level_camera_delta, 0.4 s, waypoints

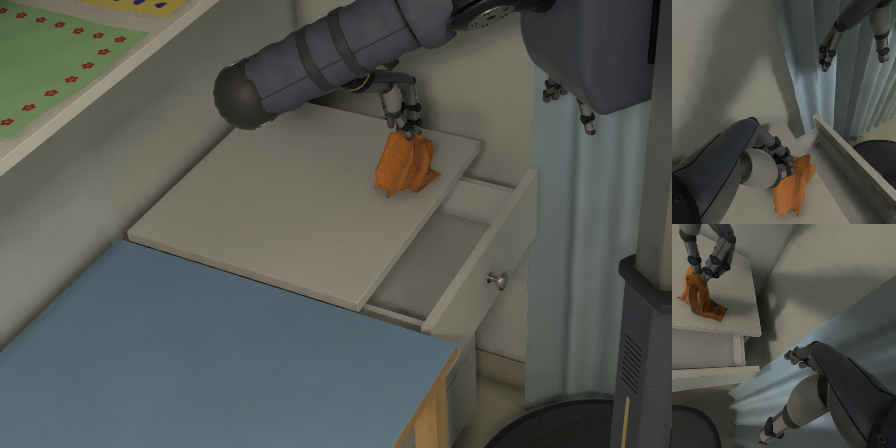R 293 1032 1566, 0 100 0, -41 0 91, 96, tips 15 -12 123, 21 106 124, 4 106 125, -13 107 122, -28 104 102. L 32 1055 1581, 27 94 -20, -59 0 -81, 0, tips 14 -39 125, 21 -52 126, 3 -53 126, -13 -48 122, -28 -49 110. Base. Camera 1962, -6 62 78, 100 9 0

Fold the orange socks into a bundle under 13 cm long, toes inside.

R500500500 L457533439506511505500t506463480i499522490m502510495r500500500l500500500 B500500500
